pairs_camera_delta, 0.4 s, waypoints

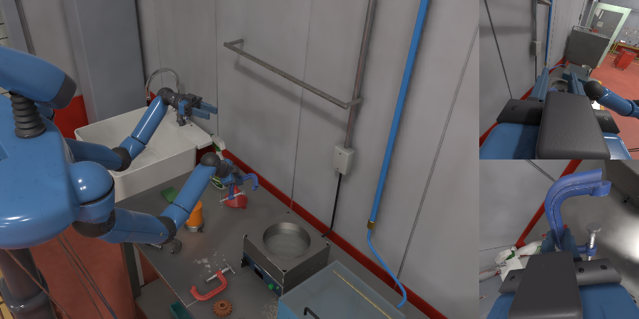R -4 84 1896, 46 33 82, 13 90 -43, 21. L -113 -181 1800, 84 34 -42, -54 48 -69, 40. Camera 1437, 1 -81 -58

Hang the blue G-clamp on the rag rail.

R: position x=-23 y=-97 z=-39 rotation rx=+6.2 ry=-0.6 rz=-24.8 grip=-21 | L: position x=-1 y=+0 z=-1
